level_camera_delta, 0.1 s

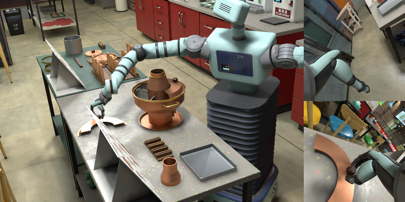R -346 898 1707, 0 100 1, -91 0 41, 33, tips 12 17 104, 18 62 105, 3 62 105. L 647 832 1233, 0 100 0, 60 0 80, 81, tips 12 10 103, 18 -89 104, 4 -89 105. Base. Camera 1687, -3 44 90, 100 7 0

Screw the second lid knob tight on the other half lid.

R500499500499454500501t500500500i500500500m500500500 L500500499t501500500i500500500 B500500500
